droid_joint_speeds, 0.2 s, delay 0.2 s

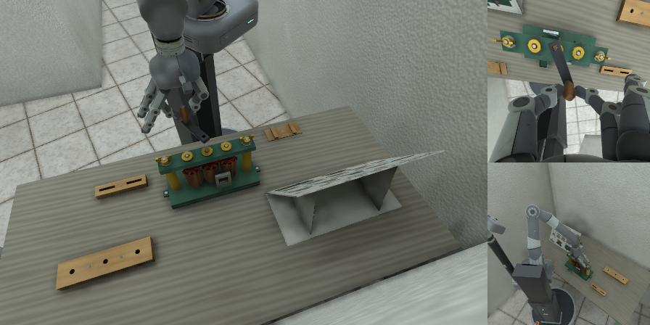R joints -14 38 -84 138 37 55 -2, 235 -308 299, -1 -6 -100, -49 -87 6, 17, tips 0 -21 175, 30 107 171, 0 19 177, -30 107 171. Torso joints 877. Base. Camera 665 -606 781, -34 45 -83, 80 60 0

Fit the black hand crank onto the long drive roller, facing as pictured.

[-0.03, 0.04, 0.03, 0.13, 0.17, -0.10, 0.04, 0.99, 0.000, 0.000, 0.000, 0.000, 0.000, 0.000, 0.000, 0.000, 0.000, 0.000, 0.000, 0.000, 0.009, 0.000, 0.000, 0.00]
